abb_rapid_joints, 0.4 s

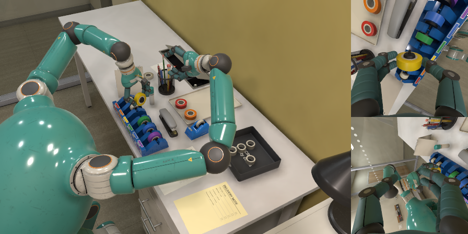R joints 116 65 -44 86 -41 69 -42, 542 -21 313, -11 91 -39, 3 -39 -92, 48, tips 0 -33 145, 12 32 147, -12 32 147. L joints 134 66 -71 122 -80 89 -84, 456 81 133, 20 -8 -98, -97 -16 -19, 48, tips 0 32 145, 12 -33 147, -12 -33 147. Torso joints 273. Base. Camera -111 -808 985, 48 56 -68, 76 -65 0
T_ROB_R: MoveAbsJ [115.6,64.7,-44.2,86.0,-41.5,69.3,-42.4], vmax, fine, tool0;
T_ROB_R: g_MoveTo 47.8;
T_ROB_R: Set_thumb [0.0,-33.4,145.3];
T_ROB_R: Set_index [11.5,31.6,146.8];
T_ROB_R: Set_middle [-11.5,31.5,146.9];
T_ROB_L: MoveAbsJ [134.0,65.5,-70.7,121.8,-79.6,89.3,-83.5], vmax, fine, tool0;
T_ROB_L: g_MoveTo 48.1;
T_ROB_L: Set_thumb [0.0,32.5,145.5];
T_ROB_L: Set_index [11.5,-32.9,146.6];
T_ROB_L: Set_middle [-11.5,-32.6,146.8];
Set_torso [272.7];
Set_base [0.0,0.0,0.0];

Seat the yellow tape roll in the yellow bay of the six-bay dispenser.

T_ROB_R: g_MoveTo 47.6;
T_ROB_R: Set_thumb [0.0,-32.7,145.8];
T_ROB_R: Set_index [11.5,31.9,146.9];
T_ROB_R: Set_middle [-11.5,32.3,147.2];
T_ROB_L: MoveAbsJ [130.1,64.5,-71.7,126.9,-85.4,89.2,-100.1], vmax, fine, tool0;
T_ROB_L: g_MoveTo 33.2;
T_ROB_L: Set_thumb [0.0,18.7,142.4];
T_ROB_L: Set_index [11.5,-21.3,144.6];
T_ROB_L: Set_middle [-11.5,-21.1,144.7];
Set_base [0.3,0.2,0.0];
